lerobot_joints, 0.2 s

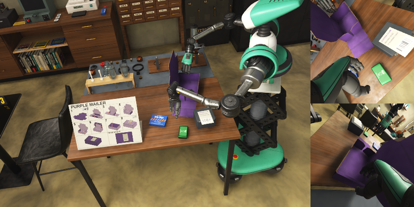R joints 82 44 -94 86 113 -54 -63, 505 -104 902, 6 -1 -100, -2 100 -1, 41, tips 15 19 124, 21 75 126, 4 75 125, -13 75 121, -28 76 109. L joints 52 68 -48 92 84 -85 -61, 455 400 935, -5 44 -89, -19 88 44, 54, tips 15 -12 124, 21 -81 125, 4 -81 125, -12 -82 122, -28 -83 109. Torso joints 300. Base. Camera 82 1451 2069, 32 -66 -67, -94 -33 -12
{"right_j1.pos": 82.4, "right_j2.pos": 43.9, "right_j3.pos": -93.8, "right_j4.pos": 85.7, "right_j5.pos": 113.1, "right_j6.pos": -53.6, "right_j7.pos": -62.7, "right_grip.pos": 42, "right_thumb_x.pos": 14.7, "right_thumb_y.pos": 18.9, "right_thumb_z.pos": 124.4, "right_index_x.pos": 20.9, "right_index_y.pos": 74.7, "right_index_z.pos": 125.8, "right_middle_x.pos": 3.5, "right_middle_y.pos": 74.7, "right_middle_z.pos": 124.8, "right_ring_x.pos": -12.7, "right_ring_y.pos": 74.6, "right_ring_z.pos": 121.4, "right_little_x.pos": -27.6, "right_little_y.pos": 76.4, "right_little_z.pos": 109.4, "left_j1.pos": 52.0, "left_j2.pos": 68.2, "left_j3.pos": -48.2, "left_j4.pos": 92.4, "left_j5.pos": 83.9, "left_j6.pos": -85.5, "left_j7.pos": -61.0, "left_grip.pos": 56, "left_thumb_x.pos": 15.0, "left_thumb_y.pos": -12.2, "left_thumb_z.pos": 124.1, "left_index_x.pos": 21.1, "left_index_y.pos": -80.9, "left_index_z.pos": 125.1, "left_middle_x.pos": 4.0, "left_middle_y.pos": -81.4, "left_middle_z.pos": 125.1, "left_ring_x.pos": -12.3, "left_ring_y.pos": -81.6, "left_ring_z.pos": 121.9, "left_little_x.pos": -27.9, "left_little_y.pos": -83.4, "left_little_z.pos": 109.4, "t1.pos": 300.0, "forward.pos": 0.0, "left.pos": 0.0, "turn_left.pos": 0.0}

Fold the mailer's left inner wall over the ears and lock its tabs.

{"right_j1.pos": 84.8, "right_j2.pos": 41.1, "right_j3.pos": -95.7, "right_j4.pos": 87.4, "right_j5.pos": 110.6, "right_j6.pos": -50.6, "right_j7.pos": -48.0, "right_grip.pos": 43, "right_thumb_x.pos": 14.8, "right_thumb_y.pos": 18.9, "right_thumb_z.pos": 124.4, "right_index_x.pos": 20.9, "right_index_y.pos": 74.5, "right_index_z.pos": 125.8, "right_middle_x.pos": 3.6, "right_middle_y.pos": 74.8, "right_middle_z.pos": 124.8, "right_ring_x.pos": -12.6, "right_ring_y.pos": 74.7, "right_ring_z.pos": 121.4, "right_little_x.pos": -27.6, "right_little_y.pos": 76.6, "right_little_z.pos": 109.4, "left_j1.pos": 52.0, "left_j2.pos": 68.3, "left_j3.pos": -48.2, "left_j4.pos": 92.4, "left_j5.pos": 84.0, "left_j6.pos": -85.4, "left_j7.pos": -61.0, "left_grip.pos": 56, "left_thumb_x.pos": 14.8, "left_thumb_y.pos": -12.0, "left_thumb_z.pos": 124.1, "left_index_x.pos": 21.1, "left_index_y.pos": -81.1, "left_index_z.pos": 125.1, "left_middle_x.pos": 4.1, "left_middle_y.pos": -81.3, "left_middle_z.pos": 125.0, "left_ring_x.pos": -12.3, "left_ring_y.pos": -81.2, "left_ring_z.pos": 121.9, "left_little_x.pos": -27.8, "left_little_y.pos": -83.0, "left_little_z.pos": 109.4, "t1.pos": 300.0, "forward.pos": 0.0, "left.pos": 0.0, "turn_left.pos": 0.0}
